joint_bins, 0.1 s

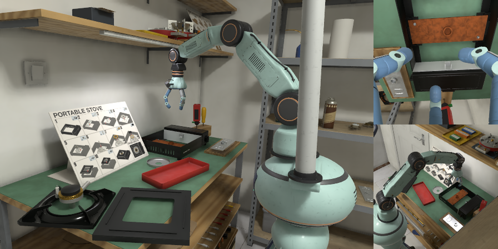R joints 16 35 71 1 70 16, 572 -167 249, -1 -1 -100, 84 -54 0, 67, tips 0 -42 147, 36 21 146, -36 20 146. Torso joints 314. Base. Camera -86 965 443, 46 -86 -22, -88 -47 4

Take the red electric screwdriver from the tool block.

128 129 127 128 128 128 122 128 128 128 128 128 128 128 128 128 128 128 114 128
